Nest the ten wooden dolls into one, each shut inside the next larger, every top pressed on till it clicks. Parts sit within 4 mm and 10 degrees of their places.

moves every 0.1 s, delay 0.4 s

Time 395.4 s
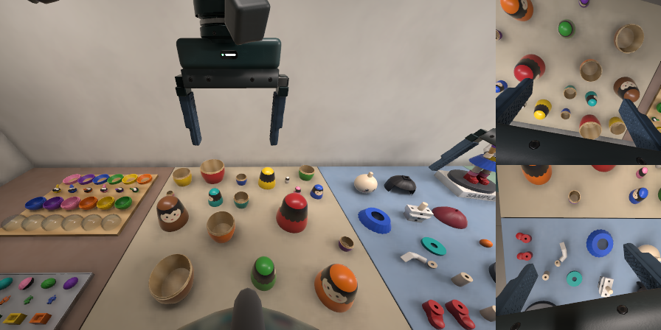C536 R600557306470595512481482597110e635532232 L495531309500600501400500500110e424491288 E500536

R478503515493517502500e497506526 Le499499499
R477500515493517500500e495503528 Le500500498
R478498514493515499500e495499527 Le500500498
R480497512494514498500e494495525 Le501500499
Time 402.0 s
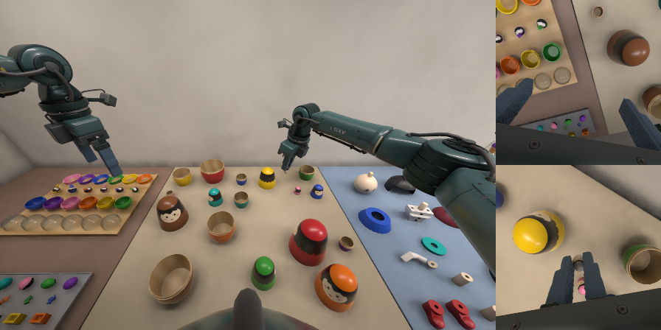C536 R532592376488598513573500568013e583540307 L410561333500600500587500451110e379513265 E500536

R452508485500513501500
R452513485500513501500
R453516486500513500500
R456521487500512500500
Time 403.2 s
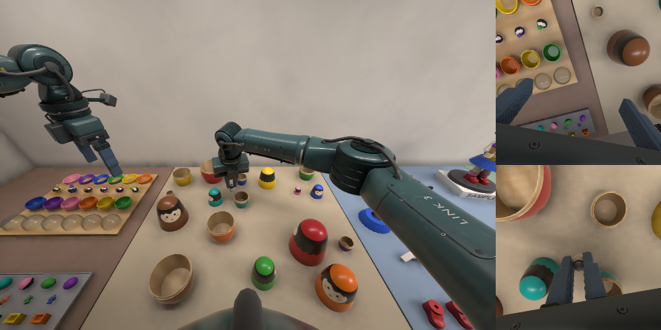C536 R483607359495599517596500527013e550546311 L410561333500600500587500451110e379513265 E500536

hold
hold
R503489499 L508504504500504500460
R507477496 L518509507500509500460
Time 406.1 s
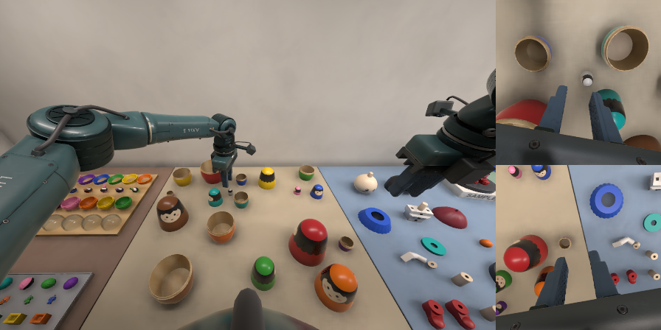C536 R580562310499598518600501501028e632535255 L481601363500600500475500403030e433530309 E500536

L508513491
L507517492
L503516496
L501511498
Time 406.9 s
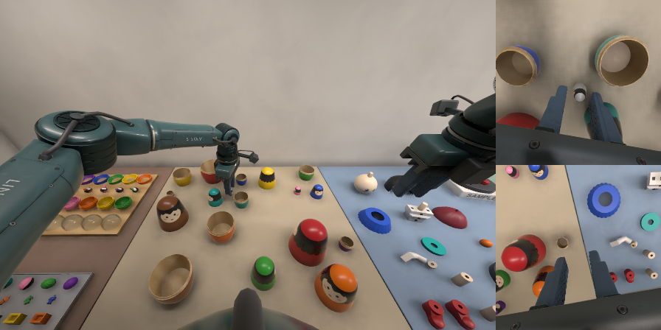C536 R580561310500598518600500501028e633535254 L484608360500600500475500403030e433532309 E500536

hold
hold
hold
hold
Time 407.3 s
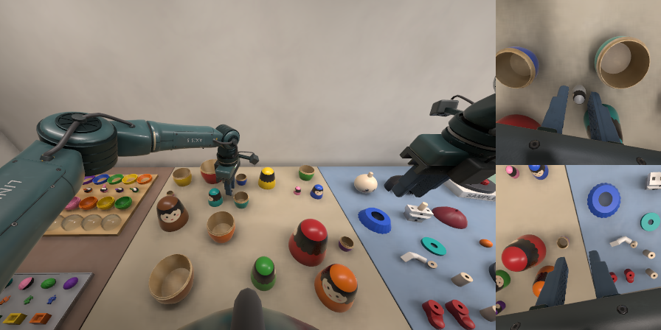C536 R580561310500598518600500501028e633535254 L484608360500600500475500403022e433533309 E500536

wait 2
L499490500
L496478500500499500500
L489469499500497500500
L481468498500495500500
L470475497499491500500
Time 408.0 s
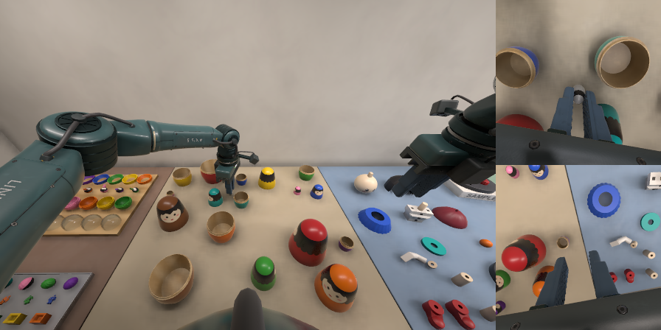C536 R580561310500598518600500501028e633535254 L484608360500600500475500403014e433533309 E500536

L461483496499488500500
L453494496500487500500e465491487
L450503495500486500500e464495485
L449509495500485500500e465500485
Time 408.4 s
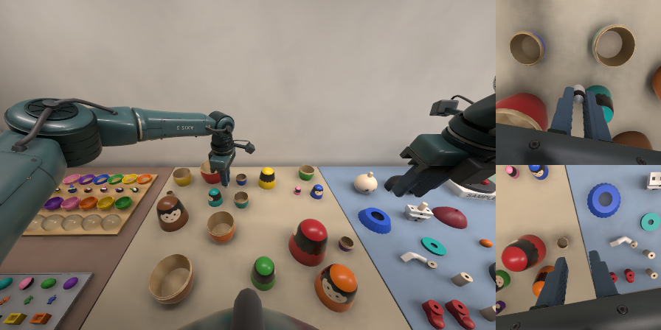C536 R580561310500598518600500501028e633535254 L478595359500600501481501402014e425525306 E500536

L450511495500486500500
L450512495500486501500
L453512495500487501500
L462510496500489500500
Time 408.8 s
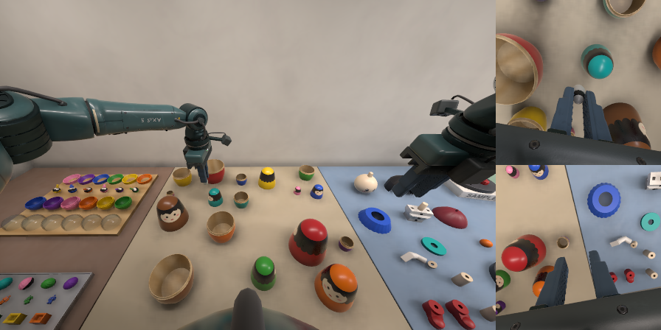C536 R580561310500598518600500501028e633535254 L460593357500600500498500400014e413522301 E500536

L472507497500492500500
L485504499500495500500
hold
L500500500
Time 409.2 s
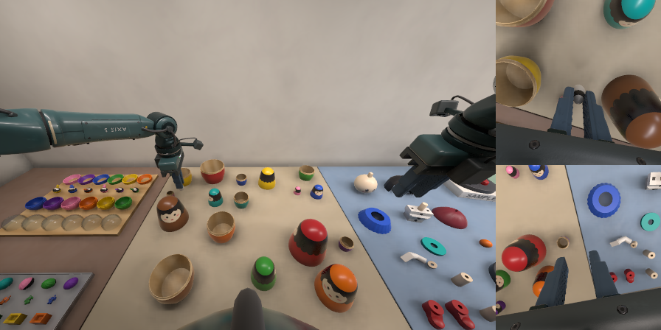C536 R580562310500598518600500501028e633535254 L439598355500600500519500402014e400524294 E500536

hold
hold
L496502504
L492506508
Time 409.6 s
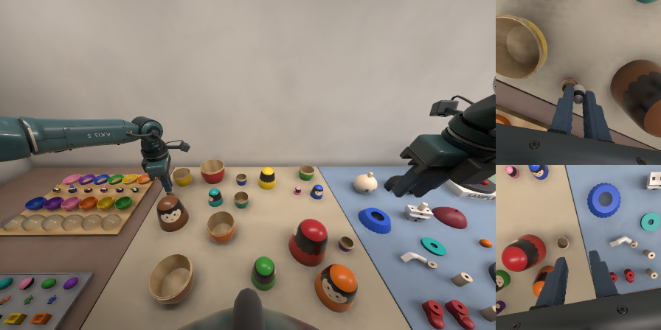C536 R580562310500598518600500501028e633535254 L431600354500600500527500404014e395526292 E500536

L494512507
L497516503
L499514501500500501500
L500510500500500501515
L500505500
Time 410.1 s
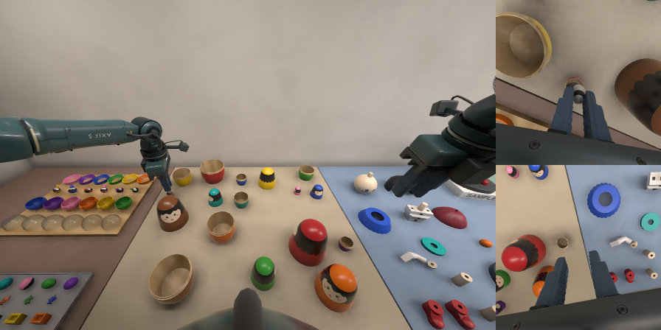C536 R580562310500598518600500501028e633535254 L429602356500600500527500404014e396528292 E500536

hold
L500500500
hold
hold
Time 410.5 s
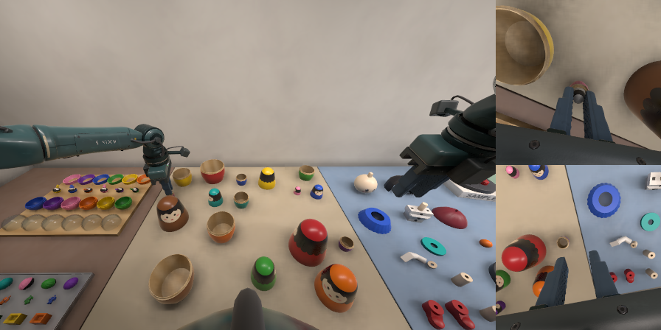C536 R580562310500598518600500501028e633535254 L429607357500600500527500404019e397529293 E500536

L508491500500499499512
L518483501500498497500e506490502
L534481502501496496500
L547484502502494495500
L555487503502493494500
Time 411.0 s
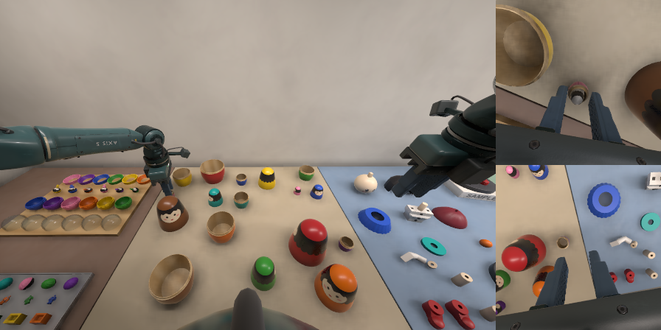C536 R580562310500598518600500501028e633535254 L429607357500600500527500404029e397530293 E500536

L556490503502493494500
L557492503503493493500
L556494503503493493500e525496512
L557494503503492494500e528494511
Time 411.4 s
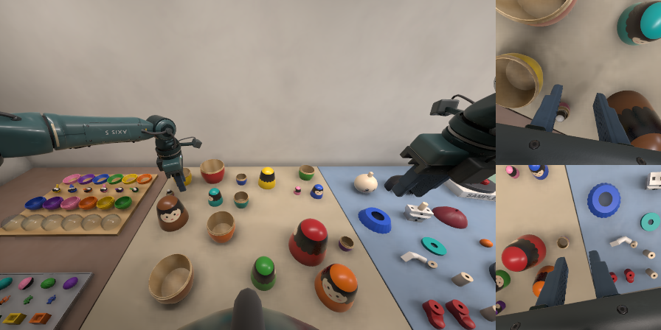C536 R580561310500598518600500501028e633535254 L445599358506600502534500406041e401526296 E500536

L557494503503492494500e530496511
L557496503504493493500e529499510
L557496503504493493500e532500510
L557496504504493494500e535501509
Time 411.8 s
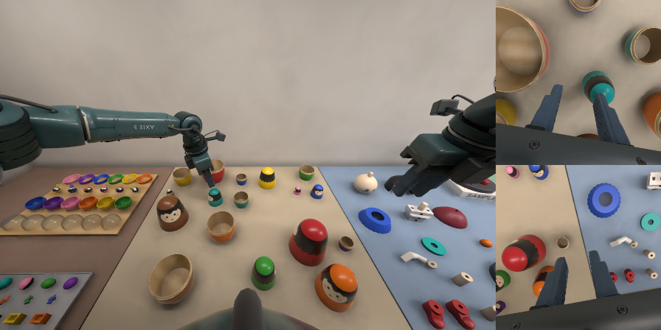C536 R580561310500598518600500501028e633535254 L470596359515599507544500410041e411524301 E500536

L557497504504492494500e537500507
L557497503504492494500
L556498503505493494500
L557500504505493494500
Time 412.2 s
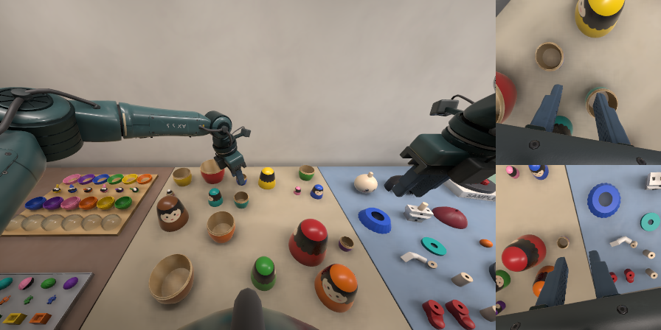C536 R580561310500598518600500501028e633535254 L495594361523596514554500416041e425523306 E500536

L556503504505493495500
L553508504505493495500
L547513503504494495500
L534518502503496497500
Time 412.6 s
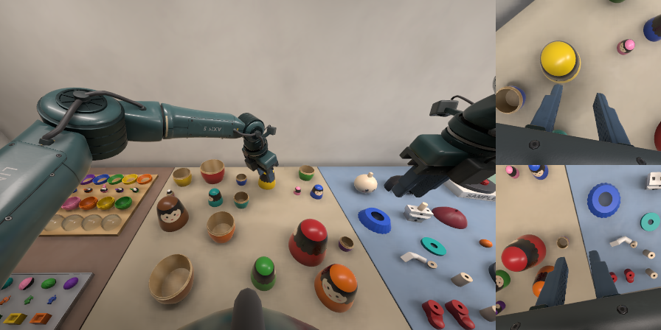C536 R580562310500598518600500501028e633535254 L522593363529592524564500423041e446525309 E500536

L519520502502497498500
L507513501
hold
hold
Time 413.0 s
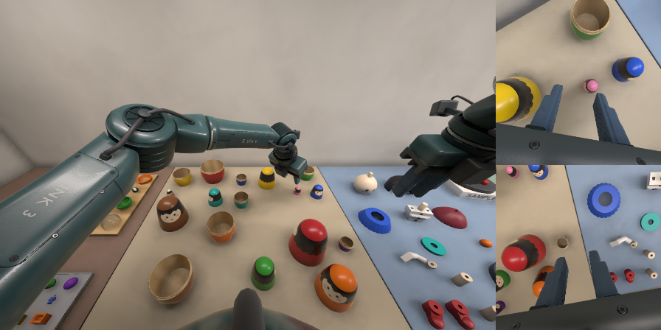C536 R580562310500598518600500501028e633535254 L542599364532589532570500429041e464531307 E500536

hold
hold
hold
L499500500
hold
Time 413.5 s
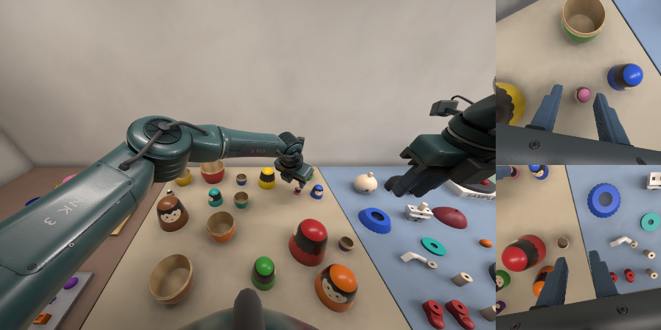C536 R580562310500598518600500501028e633535254 L544602364533588533571500430041e466534307 E500536

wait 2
L506509500
L511518500
L510523499
L505519500501500500500
L502511500
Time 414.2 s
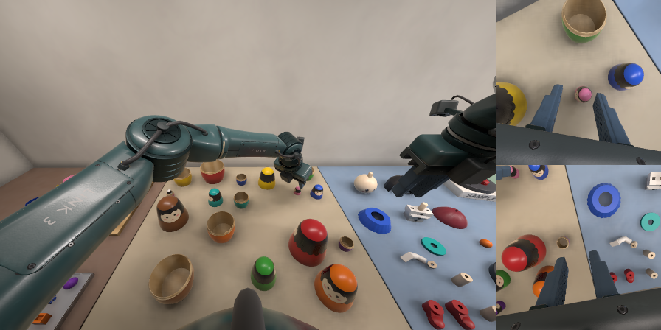C536 R580562310500598518600500501028e633535254 L544602364533588533571500430041e465533307 E500536

L501504500
hold
L500500499500500500473
hold
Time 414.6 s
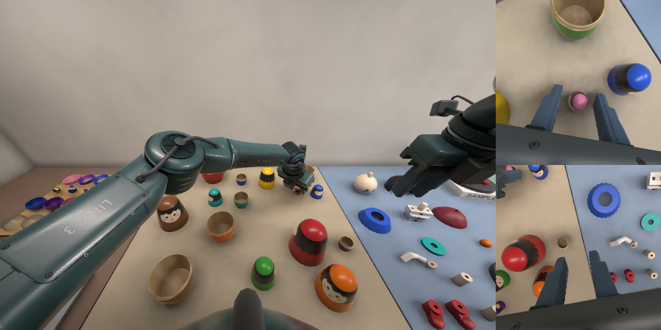C536 R580562310500598518600500501028e633535254 L547610364533588533571500430041e470540306 E500536

hold
hold
hold
hold
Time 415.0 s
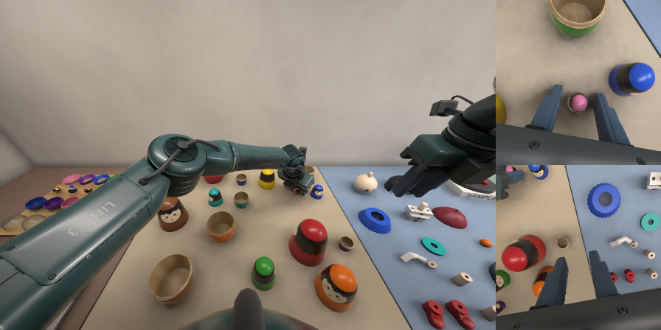C536 R580562310500598518600500501028e633535254 L548611364533588534571500430040e470540306 E500536

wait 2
L497489501500499500500
L492477500500498500500
L480471500500495500500
L468471499500491500500e471463503
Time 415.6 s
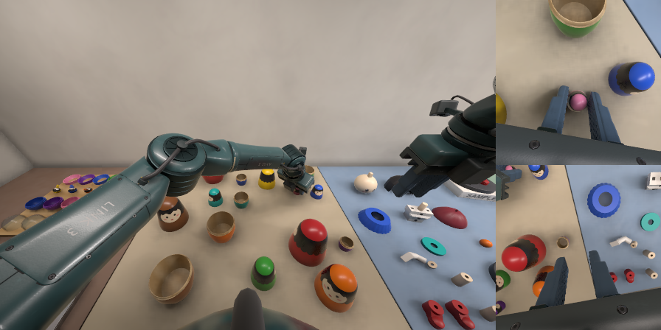C536 R580562310500598518600500501028e633535254 L548611364533588534571500430026e470540306 E500536

L456475500499488500500e466461501
L450482499499487500500
L447488499500486501500
L445492498500485501500
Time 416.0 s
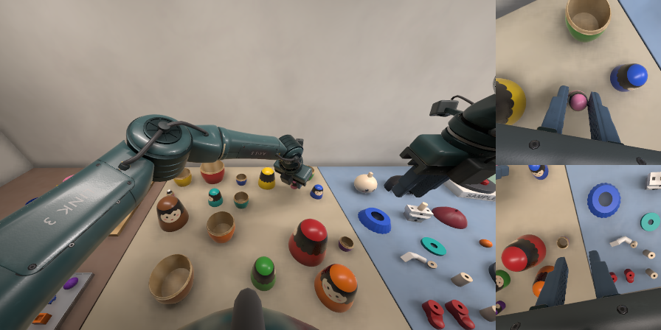C536 R580562310500598518600500501028e633535254 L542601364531588536575500434026e465533307 E500536

L445495498499485500500
L444497499499484500500e462488495
L444499498500484501500e458497496
L445501498500485501500e458501494
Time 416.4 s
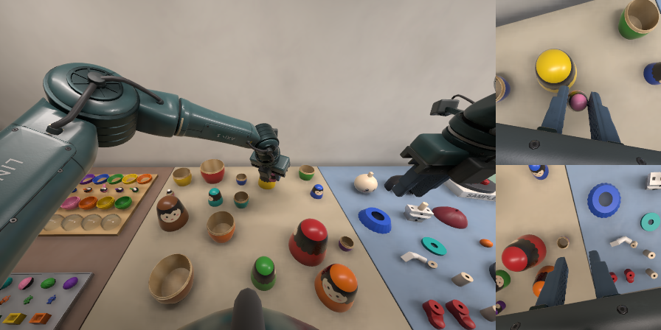C536 R580561310500598518600500501028e633535254 L520594363523588541587500450026e450517306 E500536

L444502498500485500500e458505493
L444502498500485500500e458506491
L444503497499485500500e460509490
L445505498499485501500e461511488
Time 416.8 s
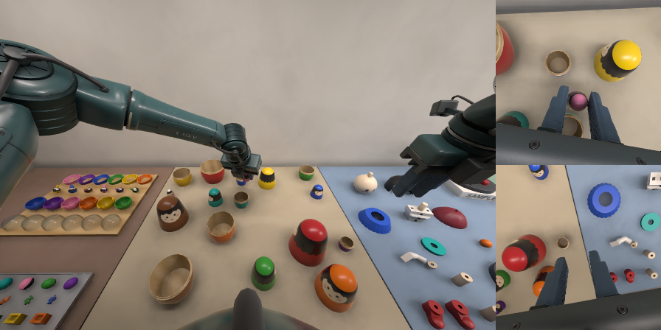C536 R580562310500598518600500501028e633535254 L496593362513588545596500472026e434511303 E500536

L445505498500485501500e462513486
L445505497500485501500e463515484
L444505497500485500500e465513482
L448506498500486500500e469516483
